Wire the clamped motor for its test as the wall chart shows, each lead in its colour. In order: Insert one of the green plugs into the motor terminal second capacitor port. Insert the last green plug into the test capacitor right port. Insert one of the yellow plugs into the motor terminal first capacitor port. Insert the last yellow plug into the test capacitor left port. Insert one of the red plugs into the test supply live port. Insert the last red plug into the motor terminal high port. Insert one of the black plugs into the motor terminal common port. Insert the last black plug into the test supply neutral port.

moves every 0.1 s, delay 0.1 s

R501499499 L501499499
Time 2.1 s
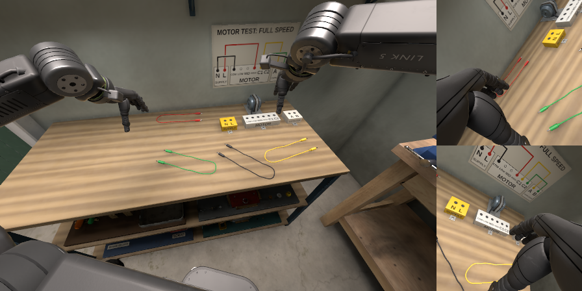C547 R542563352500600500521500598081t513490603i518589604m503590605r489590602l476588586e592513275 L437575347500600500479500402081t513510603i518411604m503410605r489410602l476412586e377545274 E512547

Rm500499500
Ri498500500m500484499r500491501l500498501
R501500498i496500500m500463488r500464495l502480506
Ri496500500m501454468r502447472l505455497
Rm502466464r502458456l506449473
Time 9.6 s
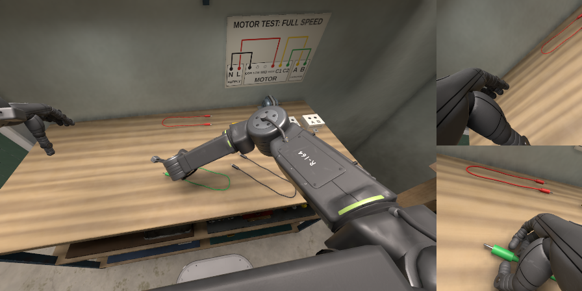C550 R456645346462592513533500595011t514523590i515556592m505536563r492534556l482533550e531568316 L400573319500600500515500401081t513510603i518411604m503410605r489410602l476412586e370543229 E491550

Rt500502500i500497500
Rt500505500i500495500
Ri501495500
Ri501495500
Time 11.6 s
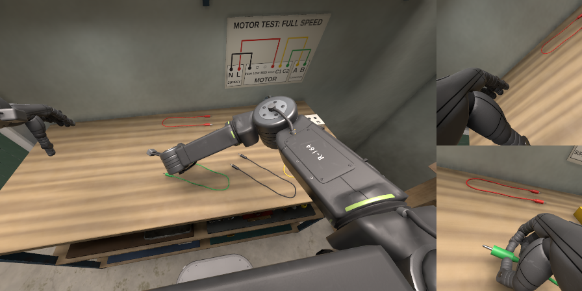C550 R456635346462592513533500594001t514528590i516547591m505537554r492534549l482534543e533563318 L400574319500600500515500401081t513510603i518411604m503410605r489410602l476412586e370544229 E491550

Rm500501499r500501499l500501500
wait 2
R507496502500499499500t503518490i503484489r499501500
R514493505500499496500t505525483i505478482
R526488510499498492500i505478481
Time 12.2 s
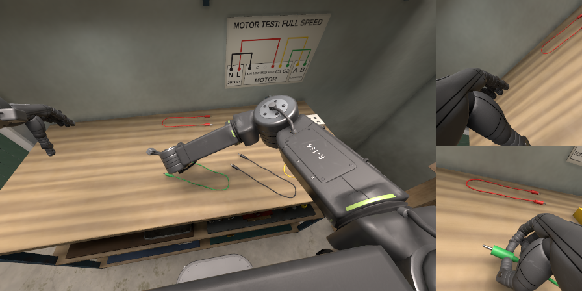C550 R456634346462592513533500595002t514528590i516547591m505538553r492535548l482535543e534562318 L400574319500600500515500401081t513510603i518411604m503410605r489410602l476412586e370543229 E491550

R536483515498498488500t504526482i506477480r500501499
R548478521498497484500
R557474524498496481500t503525482i506476480m500500499
R562472526497496479500
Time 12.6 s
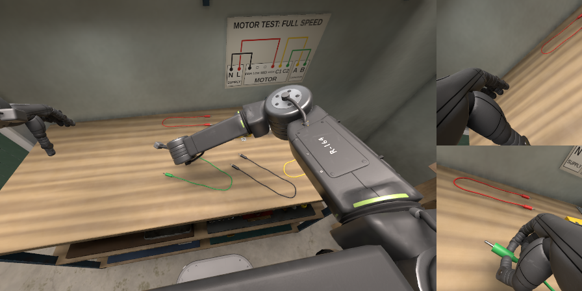C550 R467630350472596511530498595000t515529590i515547592m505538553r491536547l482535543e540556320 L400574319500600500515500401081t513510603i518411604m503410605r489410602l476412586e370544229 E491550

R565471527497496478500
R565473528497496478500
R566476528497496478500
R567481528497496478500
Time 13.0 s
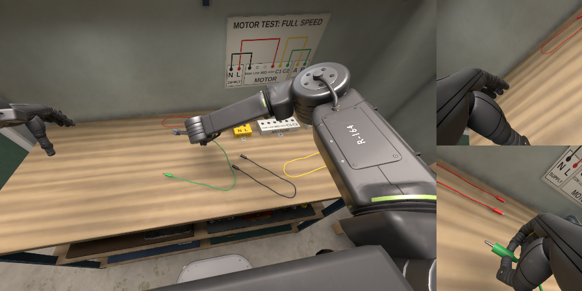C550 R488621359495600507524494597000t515530590i515547592m505538552r491536547l482535543e551545320 L400574319500600500515500401081t513510603i518411604m503410605r489410602l476412586e370544229 E491550

R568486529497496478500
R569491529498496478500e521486495
R570495529498496478500
R570497529498496479500
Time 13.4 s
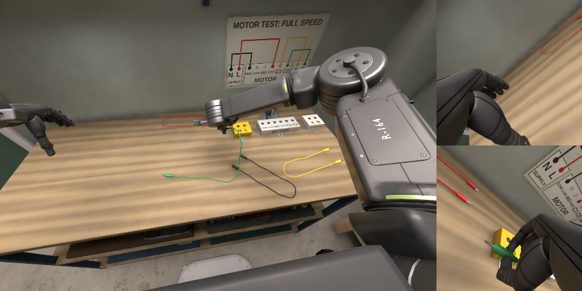C550 R510616369519598504518492598000t515530590i515547592m505538552r491536547l482535543e560539318 L400574319500600500515500401081t513510603i518411604m503410605r489410602l476412586e370544229 E491550

R570498529498496479500
R570498530498496479500
R570498529498496478500
R570498529498496478500e515508498
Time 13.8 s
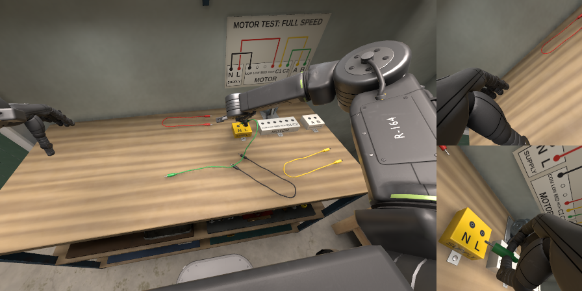C550 R533615378542591503511491599000t515530590i515547592m505538552r491536547l482535543e567537317 L400574319500600500515500401081t513510603i518411604m503410605r489410602l476412586e370544229 E491550

R570498529498496478500e517514498
R570499529498496479500e521523498
R570499529498496479500e521526497
R571499529498496479500e518526497
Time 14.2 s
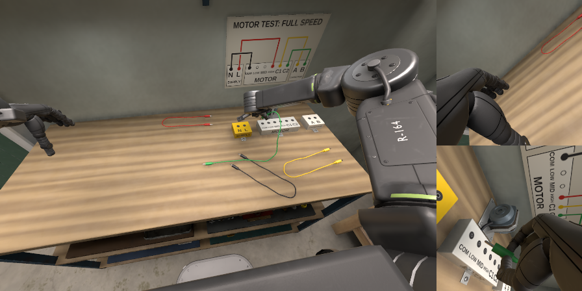C550 R556614388562578503504492600000t515530590i515547592m505538552r491536547l482535543e573540316 L400574318500600500515500401081t513510603i518411604m503410605r489410602l476412586e370544229 E491550

R570500528498496479500e513529499
R568501527498496479500e508527499
R564504526498496479500e502530500 Le500499501
R555509522498496480500e496532501
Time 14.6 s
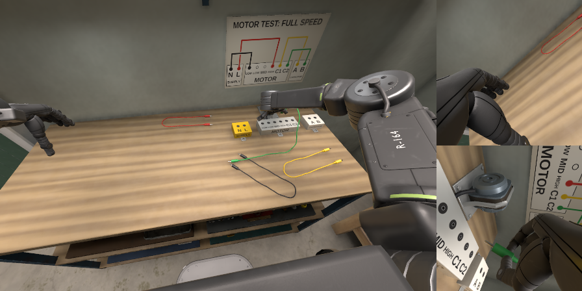C550 R579614398578562504499495600000t515530590i515547592m505538552r491536547l482535543e578549315 L400574318500600500515500401081t513510603i518411604m503410605r489410602l476412586e370544229 E491550

R543517517498496482500e489535503
R528523510499496485500
R515526505500497488500
R506523502500497491500
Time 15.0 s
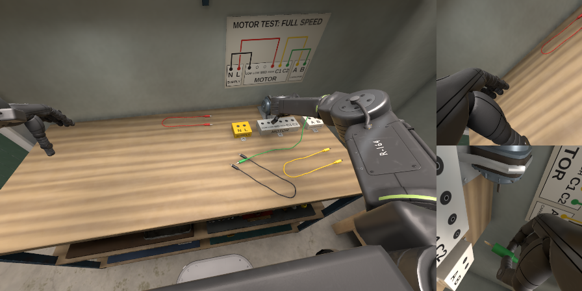C550 R596618404589545506494499600000t515530590i515547592m505538552r491536547l482535543e576559316 L400574318500600500515500401081t513510603i518411604m503410605r489410602l476412586e370544228 E491550

R501518500500498494500
R500511499
hold
R500501499500500499500
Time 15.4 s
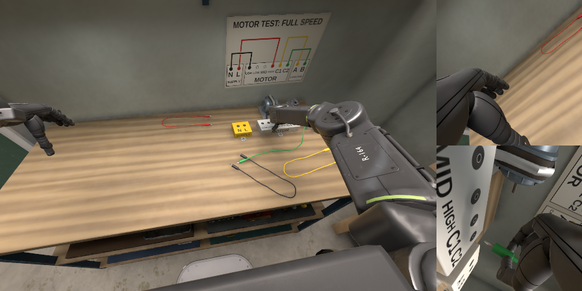C550 R597624405593537508492500600000t515530590i515547592m505538552r491536547l482535543e572566316 L400573318500600500515500401081t513510603i518411604m503410605r489410602l476412586e370544228 E491550

hold
Rt503524482i506475478
hold
R500500498500499499500
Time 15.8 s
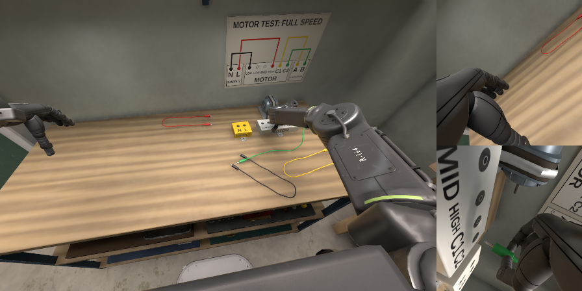C550 R597624405593536508492500600000t515530590i515547592m505538552r491536547l482535543e571566316 L400573318500600500515500401081t513510603i518411604m503410605r489410602l476412586e370544229 E491550

R499502498500499496500
R498504498500499494500
R497505498499498492500
R497505498499498493500
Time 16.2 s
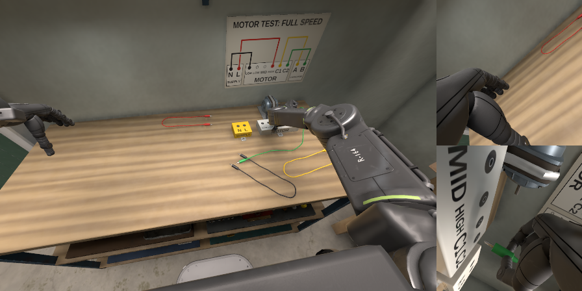C550 R597625405594533508491501600000t515530590i516547592m505538552r491536547l482535543e570567316 L400573318500600500515500401081t513510603i518411604m503410605r489410602l476412586e370544229 E491550

R498505498500499495500
R500505498
R501506498
R501504499
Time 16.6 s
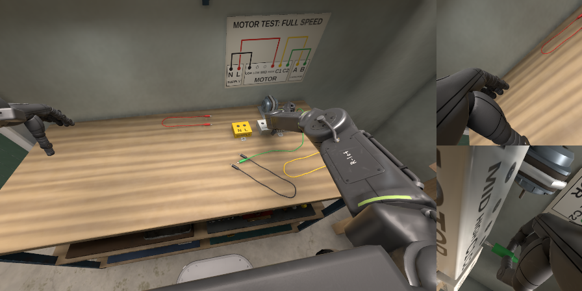C550 R596627405596527510490502599000t515530590i516547592m505538552r491536547l482535543e568570316 L400573318500600500515500401081t513510603i518411604m503410605r489410602l476412586e370544229 E491550

hold
hold
hold
hold
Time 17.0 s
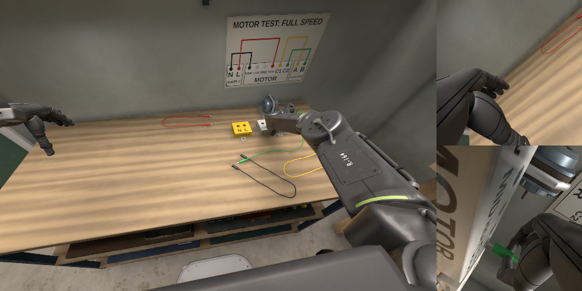C550 R596628405596527509490502599000t515530590i516547592m505538552r491536547l482535543e567572316 L400573318500600500515500401081t513510603i518411604m503410605r489410602l476412586e370544229 E491550

hold
R500500498
hold
hold
R500500498
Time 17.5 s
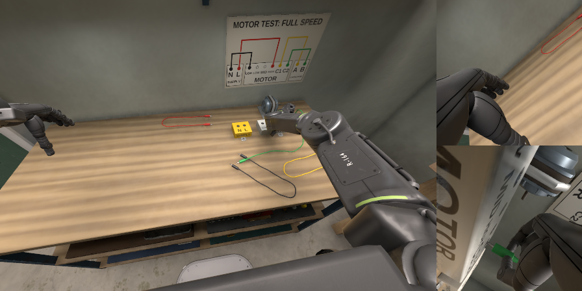C550 R596628405596527510490502599000t515530590i515548592m505538552r491536547l482535543e567572316 L400573318500600500515500401081t513510603i518411604m503410605r489410602l476412586e370544229 E491550

hold
hold
R501500498
R501501498
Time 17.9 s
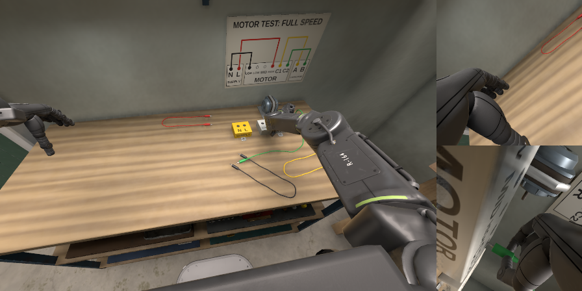C550 R596628405596527510490502599000t515530590i515548592m505538552r491536547l482535543e567572316 L400573318500600500515500401081t513510603i518411604m503410605r489410602l476412586e370544229 E491550

R502503497
R502506497
R502508497
R502509497
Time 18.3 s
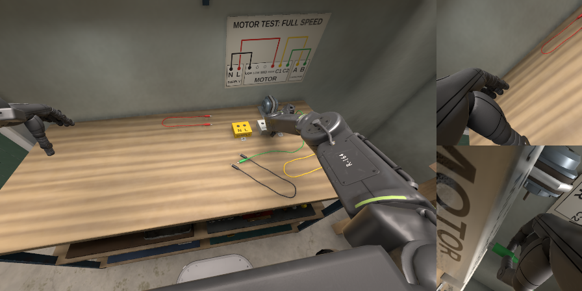C550 R597629405596527510490501599000t515530590i515548592m505538552r491536547l482535543e567573316 L400573318500600500515500401081t513510603i518411604m503410605r489410602l476412586e370544229 E491550

R502510497499500500500
R502510497
R502509497
Rt504522483
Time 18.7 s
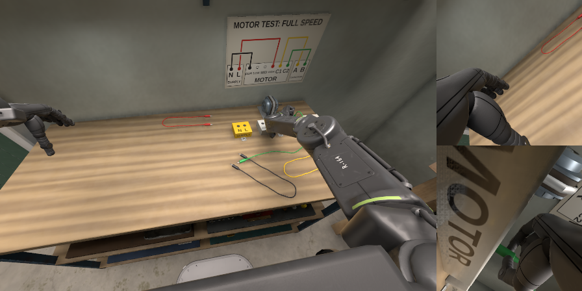C550 R597631405596527509490501599000t514531590i515548592m505538552r491536547l482535543e565575316 L400574319500600500515500401081t513510603i518411604m503410605r489410602l476412586e370544229 E491550

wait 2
R502503497
R502501497
R502498497
R502496497t503518489i505479484
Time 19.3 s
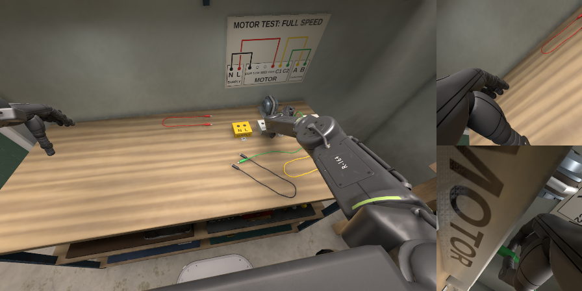C550 R597631405596527509490502599000t513531589i515549592m505538552r491536547l482535543e565575316 L400574319500600500515500401081t513510603i518411604m503410605r489410602l476412586e370543229 E491550

Rt501507497i502491496
Rt499500500i500500501
Rt499499500i500501500
Rt499498499i500501499
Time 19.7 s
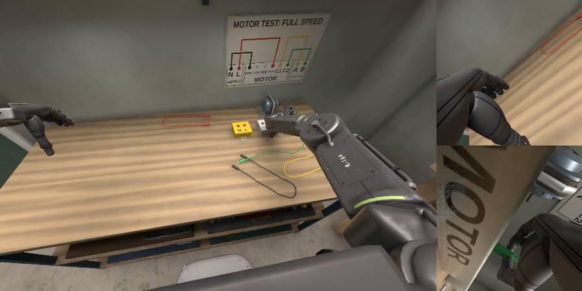C550 R596630404596527509490502599001t515530590i516550593m505538552r491536547l482535543e566573316 L400573318500600500515500401081t513510603i518411604m503410605r489410602l476412586e370544228 E491550

Rt499497500i499501499
Rt500494500i499504499m500500502r500499501l500500501
Rt500493501i499507499m500499505r500499504l500499503
Ri499507499m500498506r500499503
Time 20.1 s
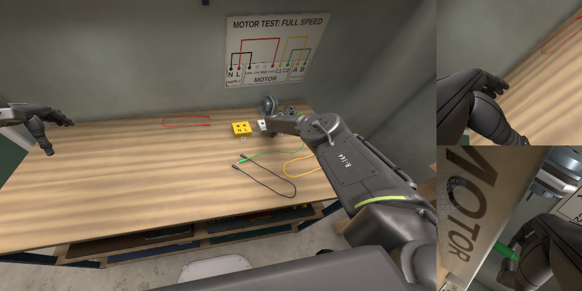C550 R597630404596527509490502599006t514526590i515553592m505538553r491536547l482535543e566573316 L400573318500600500515500401081t513510603i518411604m503410605r489410602l476412586e370544228 E491550

Ri499503499m500499506r500499505l500499504
R500499499m500500505r500499504
R498498499i500498500r500499504l501499503
R495497498r500500502
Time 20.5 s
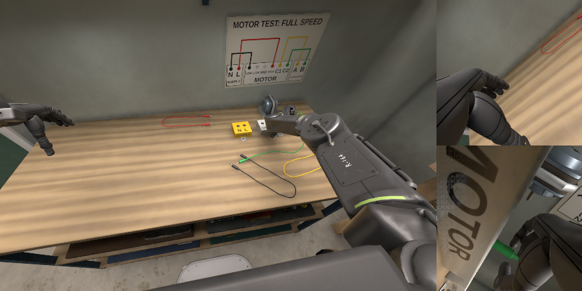C550 R597630404596527509490502599013t514521590i514559591m505536560r492534553l482533548e566573316 L400573318500600500515500401081t513510603i518411604m503410605r489410602l476412586e370544229 E491550

R489493497
R483489497l500500501
R476480496
R471473496
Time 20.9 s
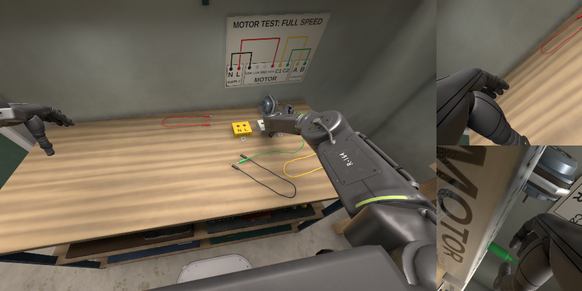C550 R594629404596527509490502599013t514521590i514557591m505536562r492534555l482532550e566571316 L400573318500600500515500401081t513510603i518411604m503410605r489410602l476412586e370544229 E491550

R469466496
R470464496
R476469496
R483476496
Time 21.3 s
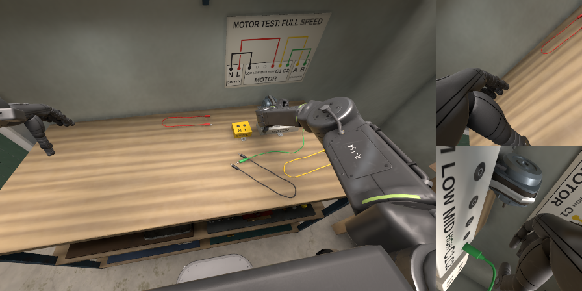C550 R584619403596527510489502599013t514521590i514557591m505536562r492534555l482533550e567562318 L400573318500600500515500401081t513510603i518411604m503410605r489410602l476412586e370544229 E491550

R491486497
hold
hold
hold
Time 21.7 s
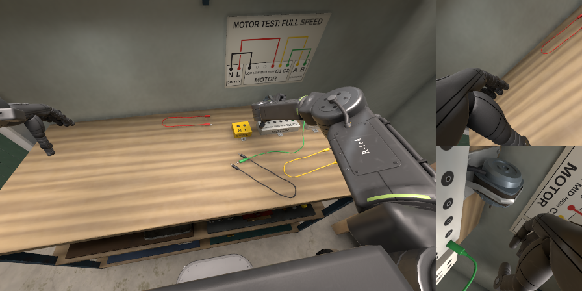C550 R580613403596527509490502599013t514521590i514557591m505536562r492534555l482533550e567558318 L400573318500600500515500401081t513510603i518411604m503410605r489410602l476412586e370544229 E491550

R498500496499500503500
R494501492498499507500
R489502484497498514500
R484503478495497520500
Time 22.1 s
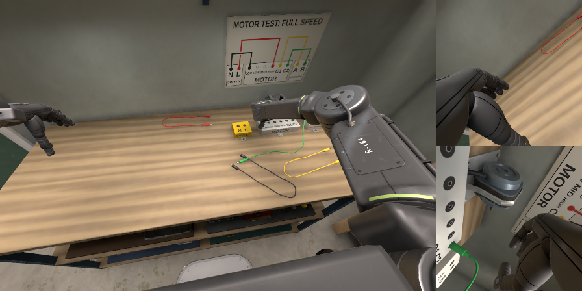C550 R578614401595531509489503599013t514521590i514557591m505536562r492534555l482533550e568557318 L400573318500600500515500401081t513510603i518411604m503410605r489410602l476412586e370544228 E491550

R478505470493496526500
R474506465492496531500
R471507462491496534500
R470508461490496536500
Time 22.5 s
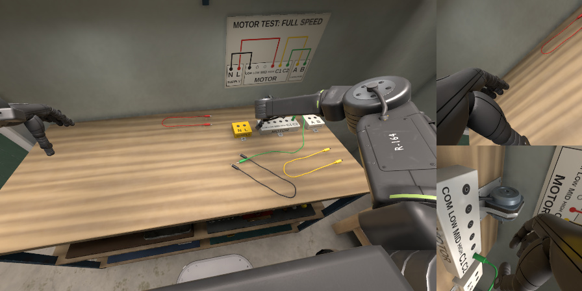C550 R570617392582557510483506598013t514521590i514557591m505536562r492534555l482533550e578550315 L400573318500600500515500401081t513510603i518411604m503410605r489410602l476412586e370544229 E491550

R470508461490495536500
R470508461490495536500
R470509461490495536500
R470509461490495537500
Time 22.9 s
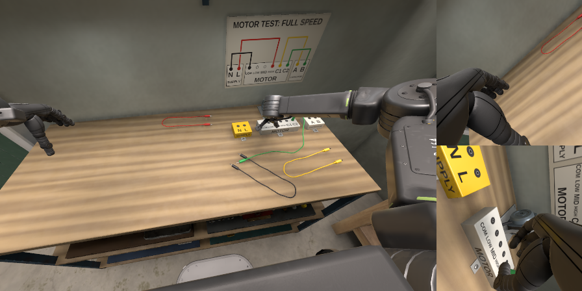C550 R559620380553585506475508596013t514521590i514557591m505536562r492534555l482533550e591548309 L400573319500600500515500401081t513510603i518411604m503410605r489410602l476412586e370543229 E491550

R470510460490495537500
R470511459490495537500
R469512458490495536500
R469513458490495536500
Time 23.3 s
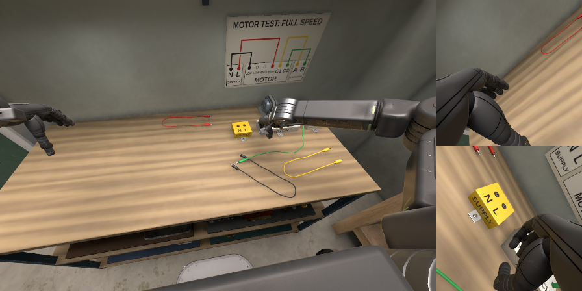C550 R548624367515599498466507594013t514521590i514557591m505536562r492534555l482533550e601550301 L400573319500600500515500401081t513510603i518411604m503410605r489410602l476412586e370543229 E491550

R471517461490495534500
R474521466491496532500
R480525473492497526500
R486526481494498521500
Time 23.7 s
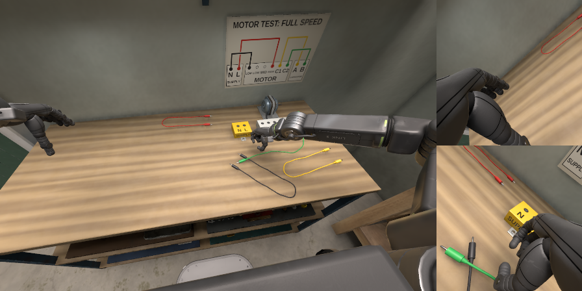C550 R537630355479597488459503591013t514521590i514557591m505536562r492534555l482533550e608555294 L400573319500600500515500401081t513510603i518411604m503410605r489410602l476412586e370543229 E491550

R493524489496499514500
R497519494498499509500
R500512497
hold
